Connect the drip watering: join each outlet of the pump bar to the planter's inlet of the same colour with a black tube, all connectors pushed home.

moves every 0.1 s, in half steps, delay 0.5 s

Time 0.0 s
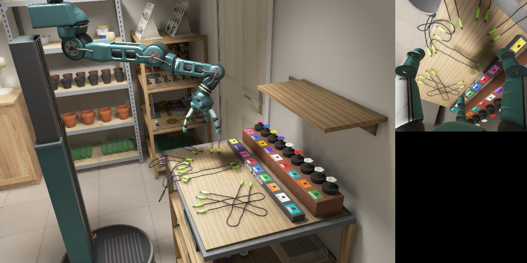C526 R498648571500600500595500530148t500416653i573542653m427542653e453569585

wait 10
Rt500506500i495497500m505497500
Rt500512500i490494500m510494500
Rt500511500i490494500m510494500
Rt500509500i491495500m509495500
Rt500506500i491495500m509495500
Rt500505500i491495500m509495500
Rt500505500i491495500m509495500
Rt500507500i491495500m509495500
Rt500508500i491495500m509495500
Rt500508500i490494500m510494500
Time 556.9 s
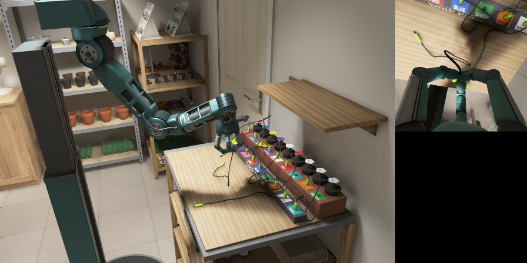C526 R523659530507600500500500400001t500486637i503501637m491505636e457622523

R426582501501526504500
R443574501500520502500
R467562500500514502500
R490550498
R505540497500502500500
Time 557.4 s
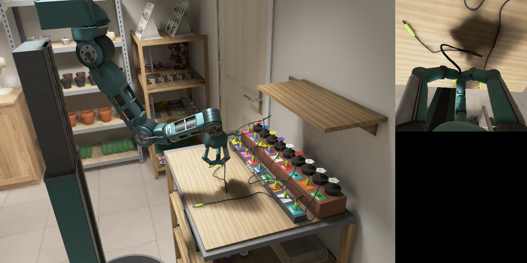C526 R508675530503600500482501402001t500486637i503501637m491505636e440632525

R511534498
R511526498
R507520497
R504516499t500510494i488493490m509495493
R502512500t500507495i491495493m506497495
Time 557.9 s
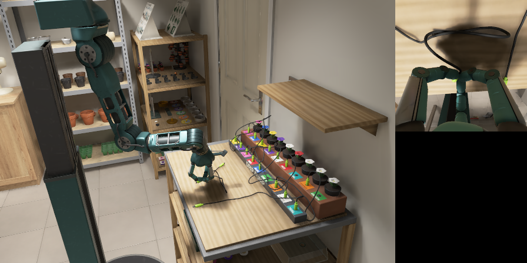C526 R495694530500600500466500406001t500486637i503501637m491505636e425637528

Rt500505497i494496496m503498498
hold
hold
Rt500504497i496497496m503499498
Rt500500497i504502498m498501499
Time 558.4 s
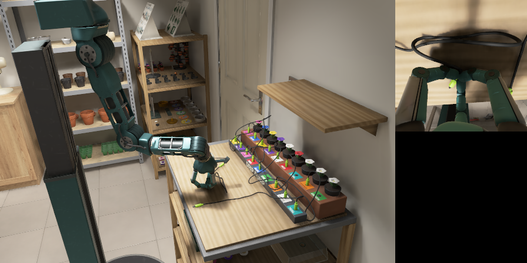C526 R498700529500600500466500406001t500486637i502501637m491505636e428636527

Rt500495499i513507499m493504501
Rt500493500i516509500m491505502
Rt500493500i514508501m491505502
Rt500497500i507504501m495503501
Rm498501499
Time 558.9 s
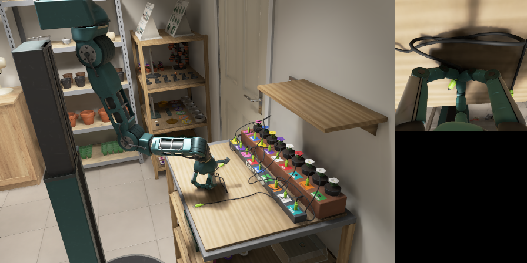C526 R498701529500600500466500406002t500486638i502501637m491505636e428636527

hold
hold
hold
Rm500500501
hold
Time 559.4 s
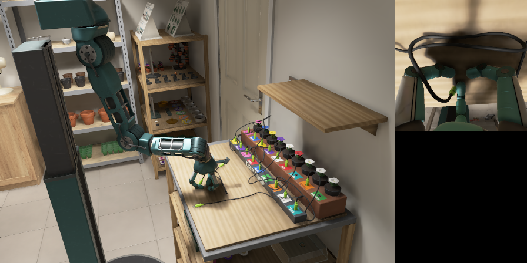C526 R498701530500600500466500406026t500478637i518510637m481511637e428636527

R500498500
R500494500
R500486498
R503476496
R504464493
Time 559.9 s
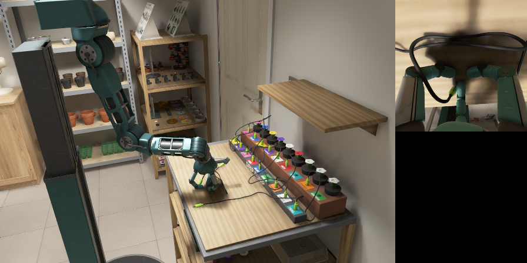C526 R498701530500600500466500406026t500479637i518511637m481511636e427636527

R505456487
R503460484
R503470486
R502482492
hold
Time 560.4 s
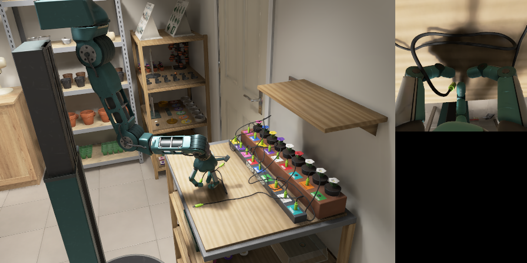C526 R498697529500600500466500406026t500479637i518511637m481511637e427636527

hold
hold
hold
hold
hold
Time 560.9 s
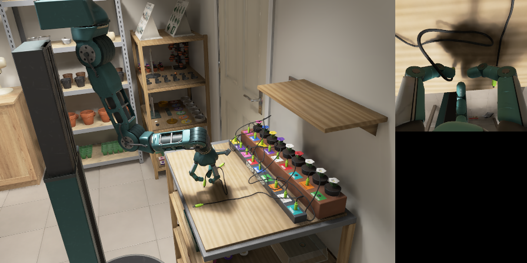C526 R499689526500600500466500406026t500479637i518511637m481511637e429636526

hold
hold
hold
R500504502t500497500i502501500m498501500
R501510504t500492500i507504500m493504500
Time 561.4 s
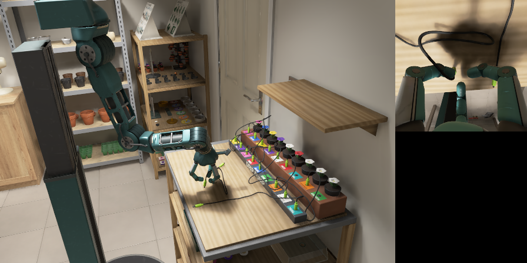C526 R499689526500600500466500406026t500479637i518511637m481511637e429636526

R500520508t500488502i512507503m489507503
R500528510t500487508i515509511m486508511
R500532512t500483515i516509515m485509515
R502530513
R502524513
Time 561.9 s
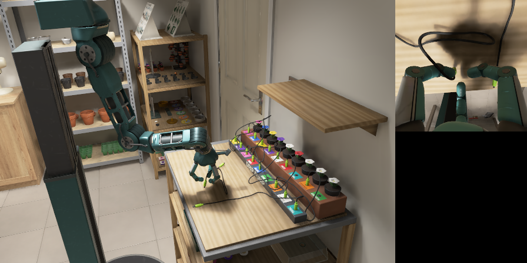C526 R499690526500600500466500406029t500477637i519511637m480511637e429636526

R502518513
R502512511
R503512513t500490501i477487487m522487487
R503514513t500516496i461478464m538478464
R504512511i465480466m535480466
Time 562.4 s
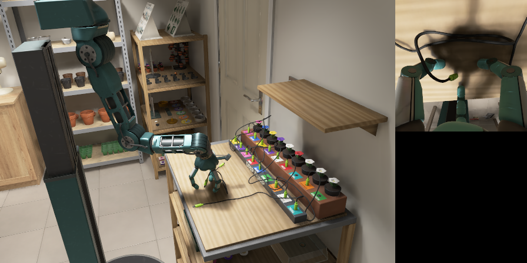C526 R499697529500600500466500406072t500457650i539522651m462522651e429636527

R501512506t500494501i520512512m480512512
R498508500t500488503i530517525m470517526
Rt500484504m472516522
Rt500486503i514508506m486508506
Rt500487502i507504503m491505503
